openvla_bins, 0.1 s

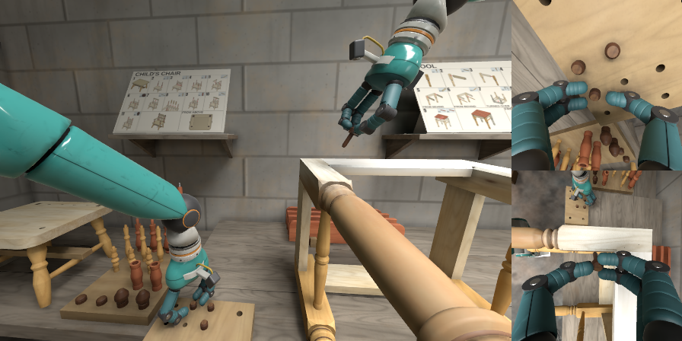R 179 -69 349, -43 85 30, 1 -33 94, 5, tips 0 -13 129, 12 9 130, -12 9 131. L -140 305 418, 0 96 27, -57 22 -79, 22, tips 0 20 128, 12 -19 131, -12 -19 131. Base. Head -5 10. Camera 1088, 0 -99 -17

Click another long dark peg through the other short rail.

128 128 128 128 128 128 0 128 128 128 128 128 128 128 128 128 128 128 128 128 128 128 47 128 128 128 128 128 128 128 128 128 128 128 128 128 128
